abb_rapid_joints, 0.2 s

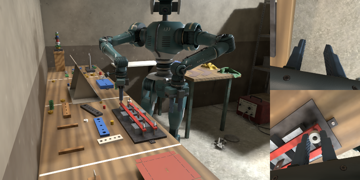R joints 81 12 -100 72 -95 76 117, 509 -29 940, 0 0 -100, -83 -56 0, 20. L joints 87 51 -109 87 89 -68 -88, 494 305 938, 0 0 -100, -82 58 0, 36. Torso joints 501. Base. Camera 1417 662 1344, -80 -52 -30, -55 83 1
T_ROB_R: MoveAbsJ [80.8,12.1,-100.2,72.2,-95.2,76.0,117.4], vmax, fine, tool0;
T_ROB_R: g_MoveTo 20.1;
T_ROB_L: MoveAbsJ [86.6,50.8,-109.0,87.3,88.8,-68.3,-88.3], vmax, fine, tool0;
T_ROB_L: g_MoveTo 35.5;
Set_torso [500.5];
Set_base [0.0,0.0,0.0];

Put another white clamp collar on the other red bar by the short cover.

T_ROB_R: MoveAbsJ [80.4,11.9,-100.4,71.8,-95.4,75.5,117.2], vmax, fine, tool0;
T_ROB_R: g_MoveTo 0.0;
Set_base [-0.1,-0.2,0.0];
